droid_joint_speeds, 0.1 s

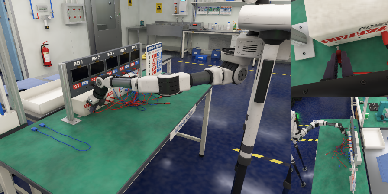R joints -56 89 98 65 -90 -53 -6, 937 254 43, 49 -4 -87, -6 -100 1, 10. Torso joints 612. Base. Camera 165 1074 587, 42 -82 -39, -89 -46 -1

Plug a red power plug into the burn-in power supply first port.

[0.14, -0.03, -0.03, -0.23, -0.04, -0.06, 0.08, 1.00, 0.000, 0.000, 0.000, 0.00]
